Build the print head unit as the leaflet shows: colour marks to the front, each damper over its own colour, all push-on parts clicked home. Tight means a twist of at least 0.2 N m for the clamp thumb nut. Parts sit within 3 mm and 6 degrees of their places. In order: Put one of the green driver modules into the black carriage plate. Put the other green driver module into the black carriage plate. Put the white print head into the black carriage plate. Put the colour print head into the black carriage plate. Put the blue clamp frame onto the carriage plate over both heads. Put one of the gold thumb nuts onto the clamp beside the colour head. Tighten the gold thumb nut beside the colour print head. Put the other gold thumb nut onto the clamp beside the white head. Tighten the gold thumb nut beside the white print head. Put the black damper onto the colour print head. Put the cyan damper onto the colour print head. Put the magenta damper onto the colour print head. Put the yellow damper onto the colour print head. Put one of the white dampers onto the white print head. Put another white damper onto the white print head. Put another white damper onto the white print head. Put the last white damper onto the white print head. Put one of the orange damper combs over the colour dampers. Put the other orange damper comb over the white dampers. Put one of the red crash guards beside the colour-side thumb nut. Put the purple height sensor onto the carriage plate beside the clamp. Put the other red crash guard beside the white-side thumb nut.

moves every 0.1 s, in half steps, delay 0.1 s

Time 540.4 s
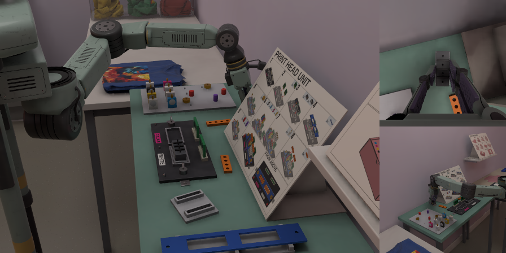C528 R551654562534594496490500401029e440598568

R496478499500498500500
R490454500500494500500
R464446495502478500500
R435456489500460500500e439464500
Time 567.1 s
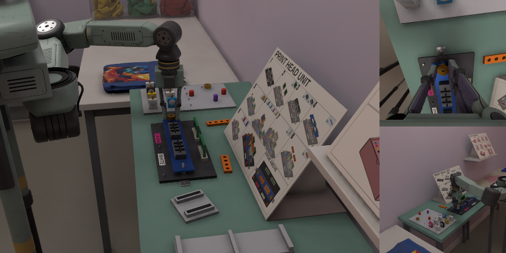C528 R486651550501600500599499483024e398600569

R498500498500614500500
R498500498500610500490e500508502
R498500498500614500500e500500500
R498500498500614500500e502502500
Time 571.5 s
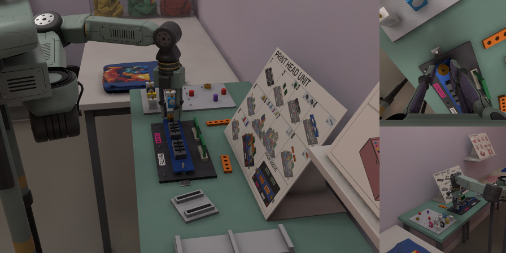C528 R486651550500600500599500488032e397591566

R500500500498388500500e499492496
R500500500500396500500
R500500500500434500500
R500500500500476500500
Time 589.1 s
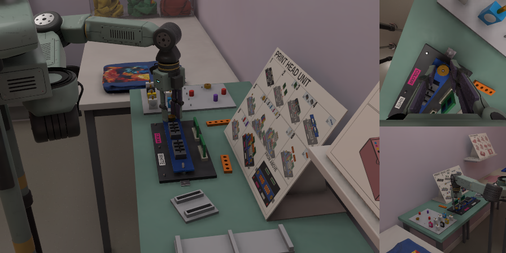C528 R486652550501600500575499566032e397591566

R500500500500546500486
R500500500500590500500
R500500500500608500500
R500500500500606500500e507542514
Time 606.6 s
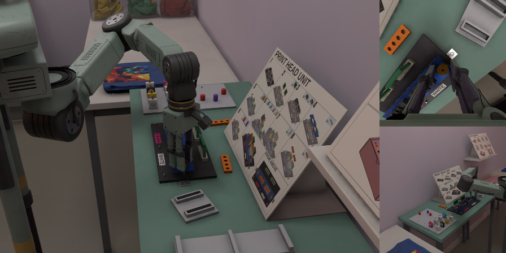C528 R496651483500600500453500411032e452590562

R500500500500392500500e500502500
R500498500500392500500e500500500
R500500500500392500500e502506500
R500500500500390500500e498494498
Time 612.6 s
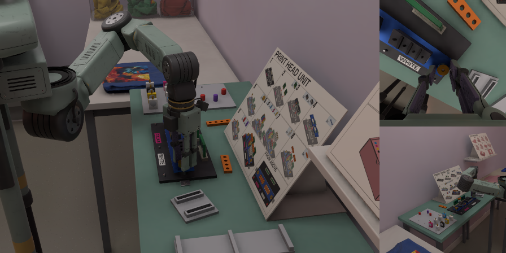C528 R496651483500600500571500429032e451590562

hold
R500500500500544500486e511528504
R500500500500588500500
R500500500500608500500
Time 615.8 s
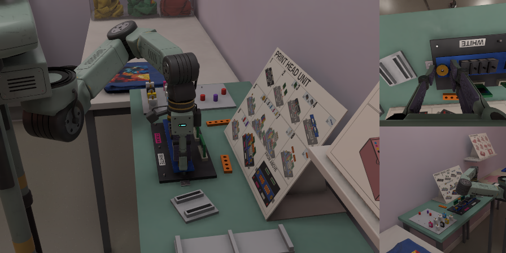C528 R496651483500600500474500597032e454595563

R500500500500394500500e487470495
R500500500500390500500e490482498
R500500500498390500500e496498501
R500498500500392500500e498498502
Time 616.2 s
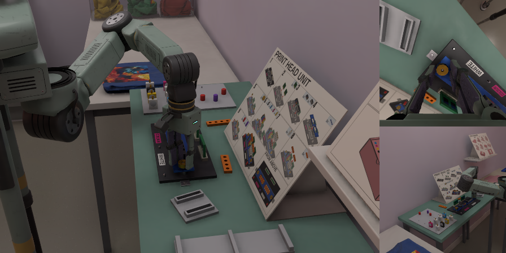C528 R496652483500600500413500549032e452590562

R500500500500392500500e502506502
R500500500500392500500e498498500
R500500500500394500500e500504502
R500500500500392500500e496494499
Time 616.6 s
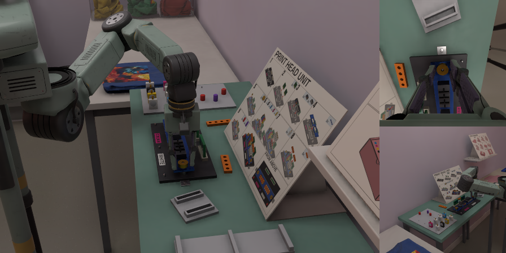C528 R496651483500600500404500472032e452590562

R500500500500392500500e500500500
R500500500500390500500e500498500
R500500500500392500500e502506502
R500500500500392500500e498496500
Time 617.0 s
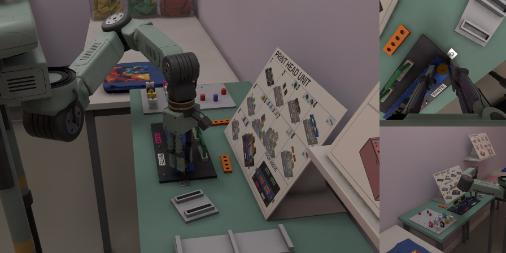C528 R496652483500600500452500412032e452590562

R500500500500390500500e500500500
R500500500500392500500e504506499
R500500500500390500500e502504500
R500500500500390500500e500500500
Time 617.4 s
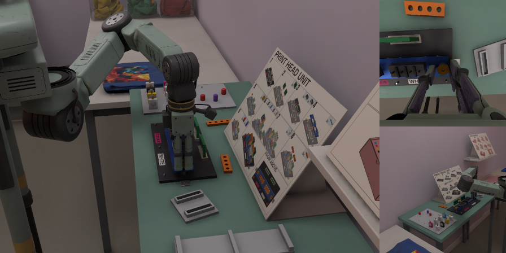C528 R496652483500600500530500404032e452591562

R500500500500398500500e500498498
R500500500500434500500
hold
R500500500500496500500
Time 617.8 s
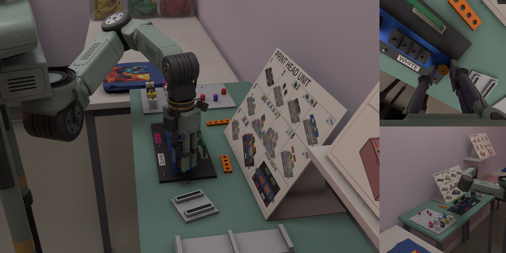C528 R496651483500600500571500430032e451590562

R500500500
hold
R500500500500508500486
R500500500500544500500
R500500500500584500500
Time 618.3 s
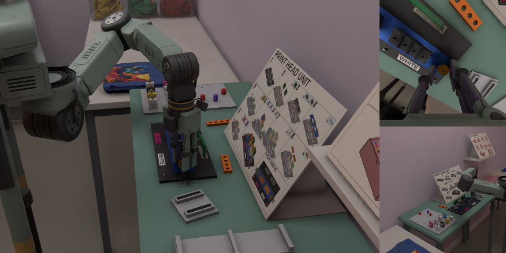C528 R496651483500600500567500426028e452591562

R498500500500606500500e523556507
R498500500500610500500
R498500500500612500500
R498500502500612500490
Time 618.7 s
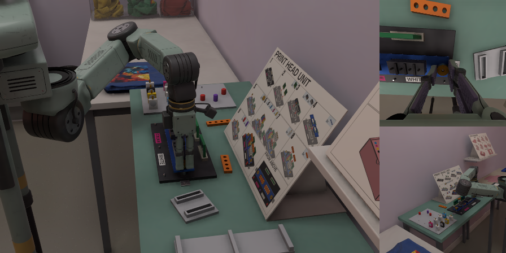C528 R496652483500600500499500400024e456602563

R498500502502608500500e506514501
R498500502502610500500
R498500502502610500500e498496502
R498500502502608500500e500498500
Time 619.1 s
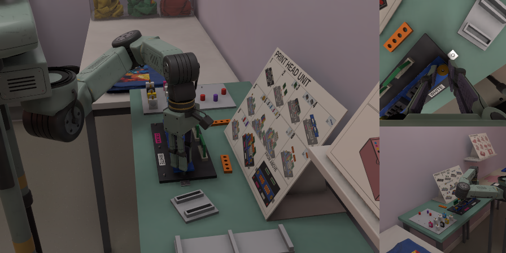C528 R496652483501600500427500431024e458605563

R498500502502610500500e496486499
R497500504502608500500e500500500
R497500504502608500500e500500500
R499500504502610500500e500500500
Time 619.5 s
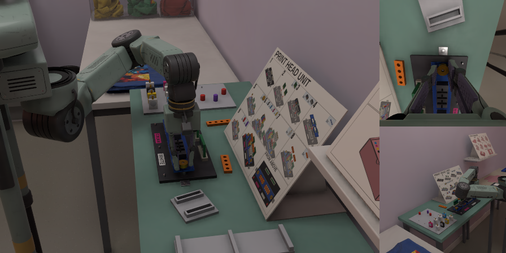C528 R496652483500600499400500504024e458605563

R499500504502608500500e498492500
R500500502502610500500e500494500
R500500502502608498500e502502500
R500500502500610498500e498500500
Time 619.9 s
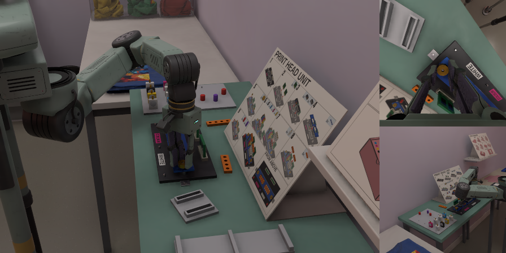C528 R496652483500600500433500575024e458605563

R500500502500608500500e498500502
R500500502500608500500e496494501
R500500502500608500500
R500500502500608500500e498496500
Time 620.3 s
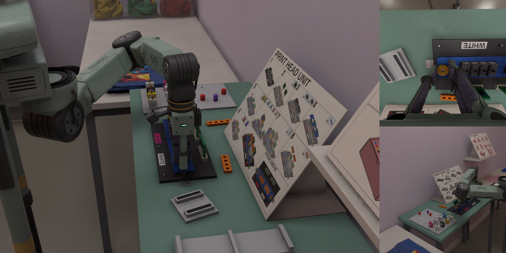C528 R496652483500600500507500600024e458606564

R500500502500608500500
R500500500500596500510e506514499
R500500500500520500508
R502500500500438500500
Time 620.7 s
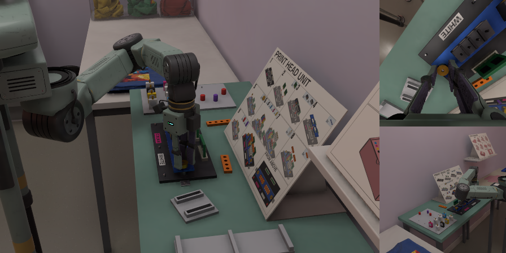C528 R496652483500600500569500573029e458606563

R500500500500398500500
R500500500500390500500
R500500500500390500500
R500500500500390500500
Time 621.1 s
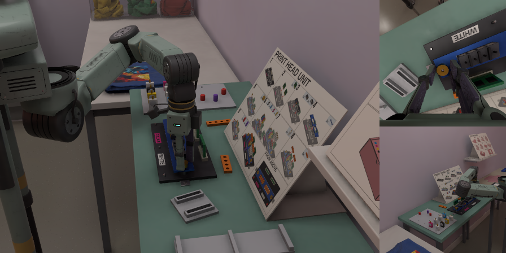C528 R496652483500600500504500600032e455597563

R500500500500392500500
R500500500500392500500e491476496
R500498500500392500500e492484498
R500500500498394500500e496500501
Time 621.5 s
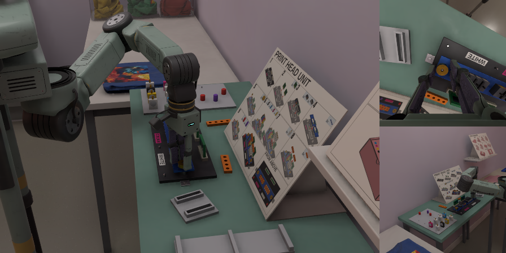C528 R496652483500600500432500573032e452590562

R500500500500390500500e496494499
R500500500500392500500e500502500
R500500500500390500500e500500500
R500500500500392500500e502506502
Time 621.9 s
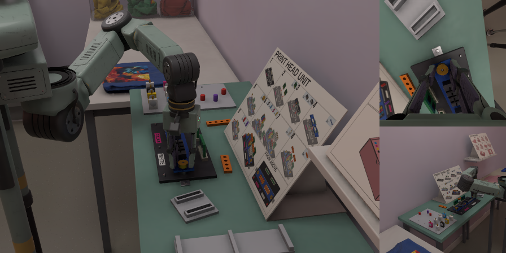C528 R496652483500600500400500502032e452590562

R500500500500392500500e498498502
R500500500500392500500e500502500
R500500500500392500500e502506502
R500500500500392500500e502502500
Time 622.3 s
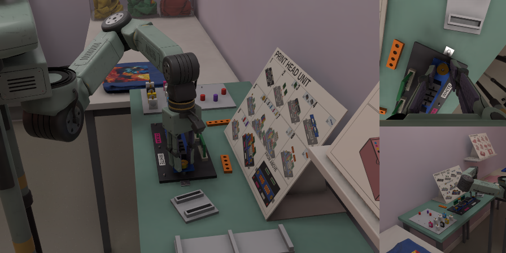C528 R496652483500600500429500430032e452591562

R500500500500392500500e500500500
R500500500500392500500e498496498
R500500500500392500500e500498498
R500500500500390500500e498496500
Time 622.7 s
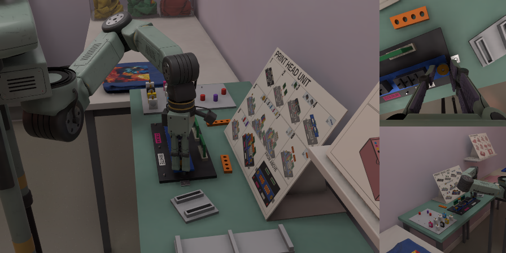C528 R496652483500600500500500400032e452590562

R500500500500392500500e504508501
R500500500500400500500e500500500
R500500500500436500500
R500500500500476500500
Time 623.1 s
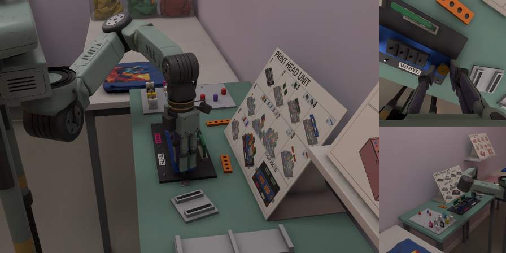C528 R496652483500600500568500427032e451590562

R500500500
hold
R500500500500508500486
R500500500500544500500
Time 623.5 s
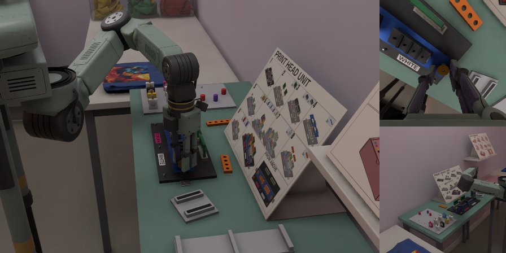C528 R496652483500600500571500429032e451590562

R500500500500584500500
R500500500500604500500
R500500500500610500500e523556507
R500500500500608500500
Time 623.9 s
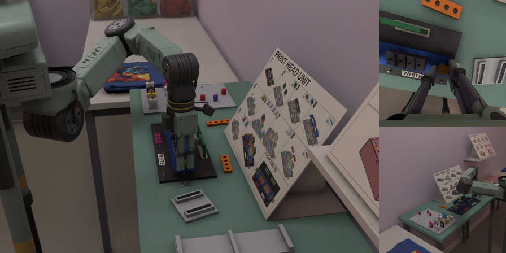C528 R496652483500600500518500402024e455599563

R500500500500610500500
R500500500500610500490e506516501
R500500500500608500500
R498500500500608500500e500502500
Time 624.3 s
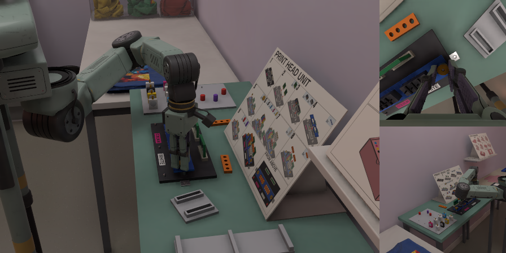C528 R496652483500600500442500418024e458605564

R498500500500610500500e500500500
R498500500500608500500e496492501
R498500500500608500500e498494500
R498500500500608500500e502506500
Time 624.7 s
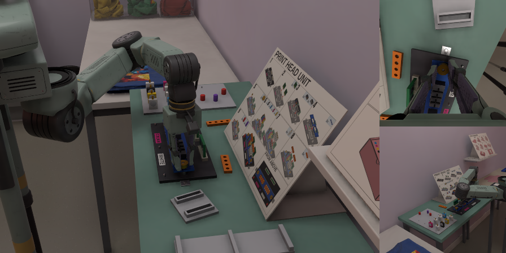C528 R496652483500600500401500484024e457604563

R498500500500608500500e500500500
R498500502500610500500e500502500
R498500502500608500500e496494501
R498500502500610500500
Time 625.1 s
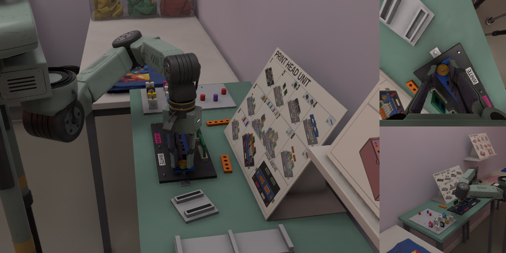C528 R496652483500600500420500560024e458605563

R498500502500610500500e498500502
R498500502500608500500e498500502
R498500502500608500500e494488501
R498500502500610500500e497502504
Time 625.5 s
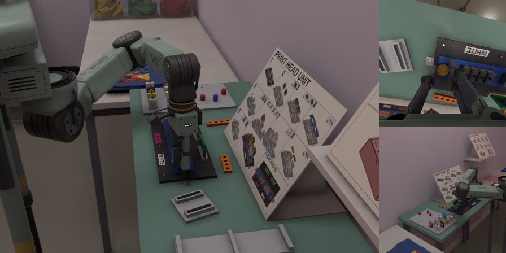C528 R496652483500600500486500599024e458605563

R497500504500610500500e498500500
R497500504500610500500e498504502
R499500504500592500510
R499500504500520500508
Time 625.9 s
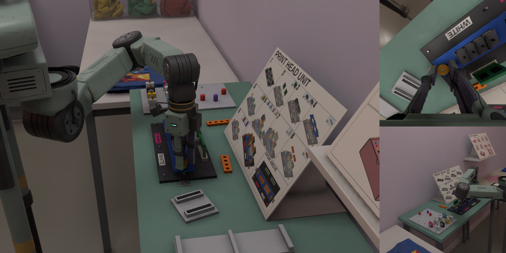C528 R496652483500600500561500580024e458606563

R500500502500440500500
R500500500500400500500e480448498
R500500498500390500500
R500500500500392500500
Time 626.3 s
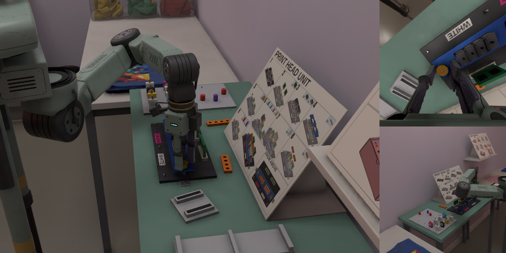C528 R496652483500600500524500597032e455598563

R500500500500390500500
R500500500500392500500
R500498500500392500500e492484498
R500498502498392500500e496500499
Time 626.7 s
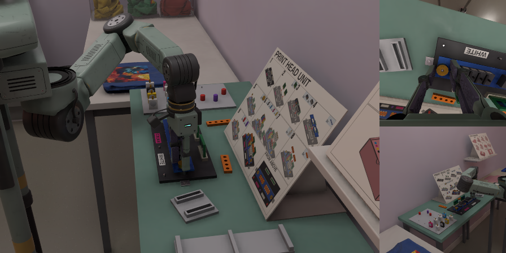C528 R496652483500600501447499585032e452590562

R500500500498392500500e500506502
R500500500500392500500e498496500
R500500500500392500500e500500500
R500500500500390500500e502508502
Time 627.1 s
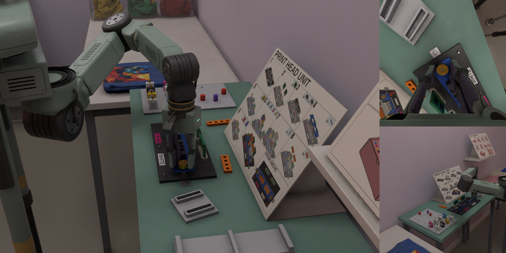C528 R496652483500600500402500522032e452590562

R500500500500392500500e500502502
R500500500500394500500e500500500
R500500500500392500500e498496500
R500500500500392500500e500500500
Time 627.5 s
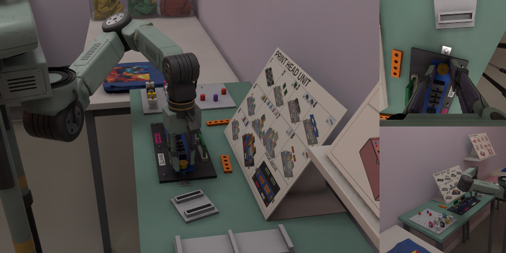C528 R496652483500600500416500446032e452590562

R500500500500390500500e498496500
R500500500500392500500e504508503
R500500500500392500500e498496500
R500500500500392500500e500502500
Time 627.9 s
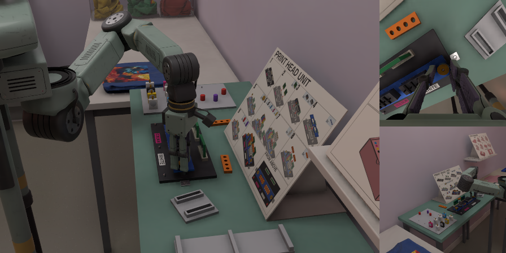C528 R496652483500600500480500402032e452590562

R500500500500390500500e496492497
R500500500500390500500e502502500
R500500500500396500500e498494500
R500500500500436500500
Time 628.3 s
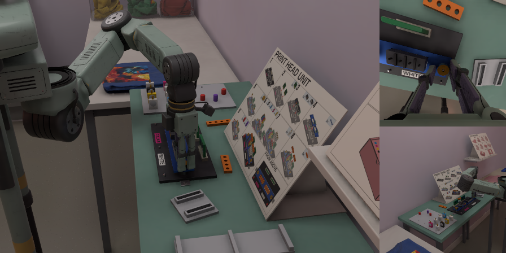C528 R496652483500600500556500417032e452590562

R500500500500476500500
hold
hold
R500500500500542500486
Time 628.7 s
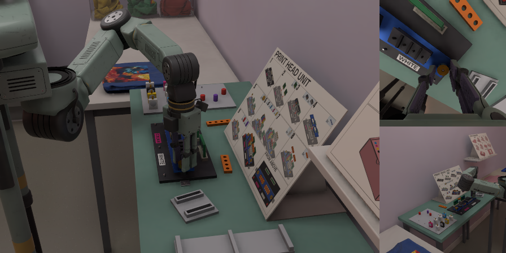C528 R496652483500600500571500430032e451589562

R500500500500582500500
R500500500500598500500
R500500500500600500500e521552506
R498500500500600500500
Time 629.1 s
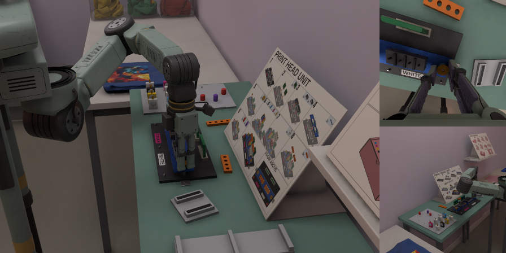C528 R496652483500600500523500403025e455598563

R498500500500602500500
R498500500500600500490
R498500502500600500500e504512499
R498500502500600500500
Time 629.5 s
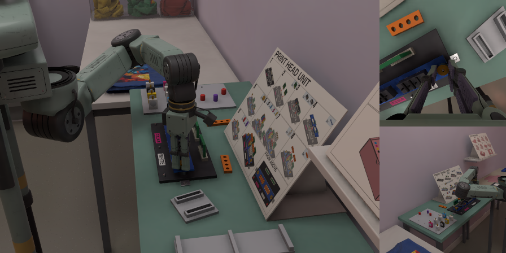C528 R496652483500600500452500412024e457605563

R498500502500600500500e498498500
R498500502502600500500e498492500
R498500502502600500500e500498500
R498500502502598500500e498492500
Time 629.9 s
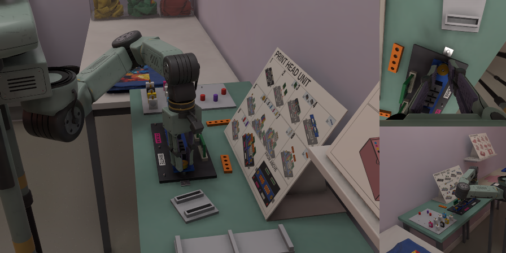C528 R496652483500600500405500468024e457605564

R498500502502596500500
R498500502502580500500e502502500
R498500502500558500500e494486499
R498500502500548500500
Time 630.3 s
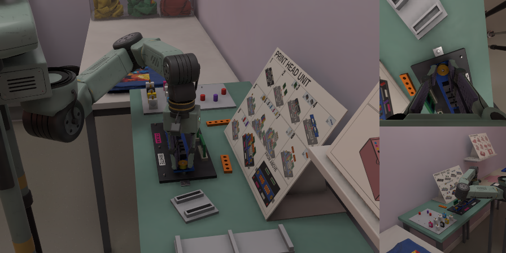C528 R496652483500600500404500529024e457605563

R498500502500546500500e500502500
R500500502502546500500
R500500502502544500500
R499500504500534500500e498502500
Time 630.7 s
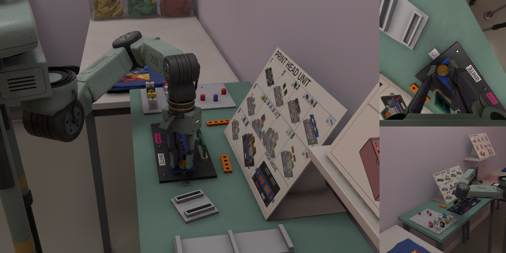C528 R496652483500600500419500559024e458606563

R499500504500522500500e491490502
R499500504500518500500e490480500
R500500500500500500500e500500500
hold
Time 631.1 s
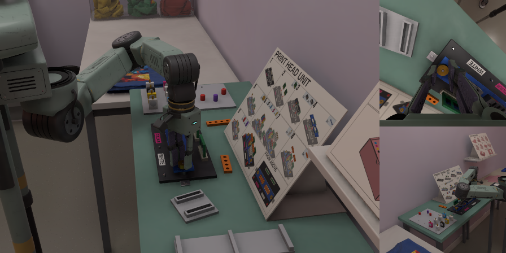C528 R496652483500600499430500571024e457605564

hold
hold
hold
R500500500500500500500
R500500500500518500500
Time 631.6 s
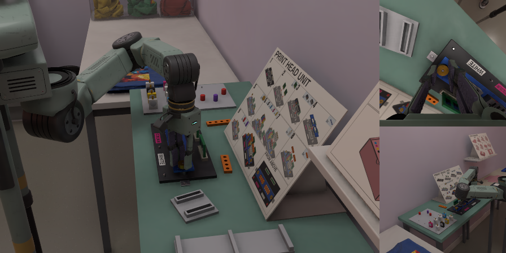C528 R496652483500600499428500569024e458606564

R500500500500534500500
R500500500500528500500
hold
hold
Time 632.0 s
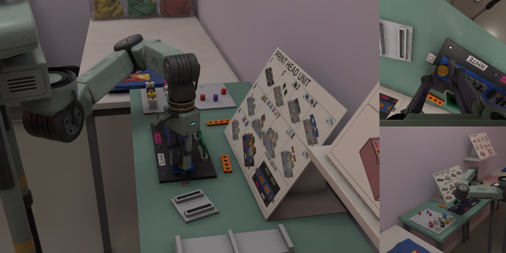C528 R496652483500600499439500580024e459608563

R502500500500502500510
hold
hold
hold
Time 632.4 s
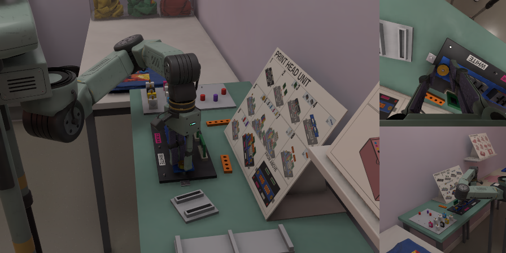C528 R496652483499600499440500580034e459608563

hold
hold
R500474502e484456501
R496452509500498500506e471438500
R488452540500490500500e443462517
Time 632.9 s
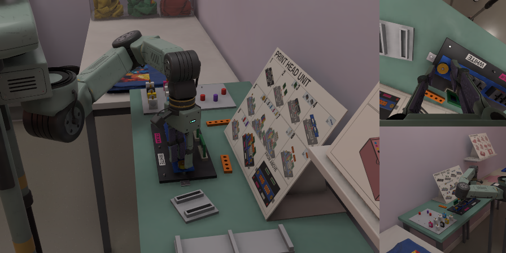C528 R496647483500600499440500580035e456601563

R480470578500480500500e404480531
R477484603500474500500e372482537
R474492609500472500500e374498529
R474496609500470500500e374496517
